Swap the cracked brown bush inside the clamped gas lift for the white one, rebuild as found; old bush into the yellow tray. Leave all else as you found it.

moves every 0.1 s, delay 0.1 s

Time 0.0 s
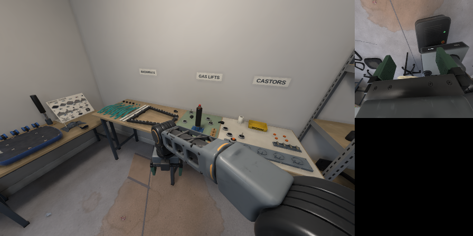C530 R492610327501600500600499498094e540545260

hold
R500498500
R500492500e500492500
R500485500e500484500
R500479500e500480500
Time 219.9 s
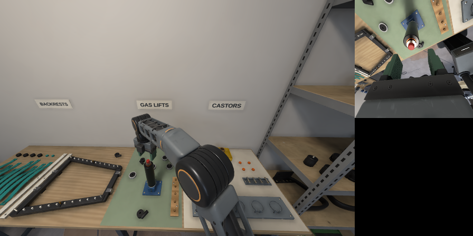C530 R465617355500600500592500460060e516559289

R519480476
R516487480
R511491486
R507495492
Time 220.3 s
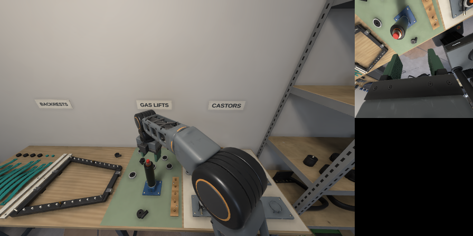C530 R472609346500600500592500460060e524552280

R503498496
R502499498
hold
hold
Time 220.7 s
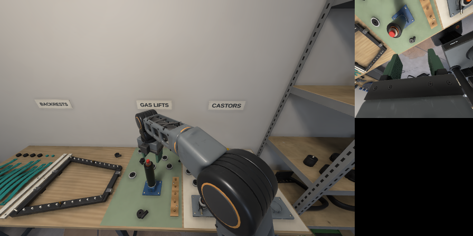C530 R474608344500600500592500460060e526550277

hold
hold
hold
hold
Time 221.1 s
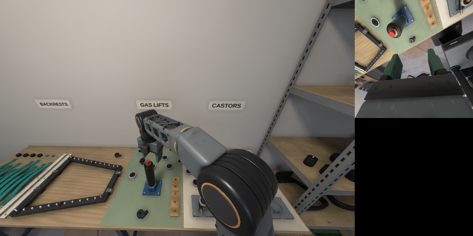C530 R474608344500600500592500460060e526550277

hold
hold
hold
hold
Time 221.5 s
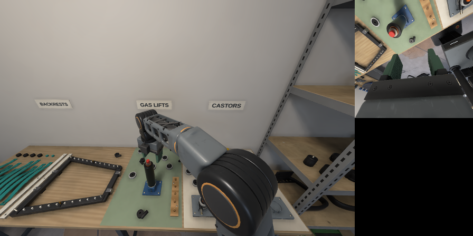C530 R474608344500600500592500460060e526550277

done
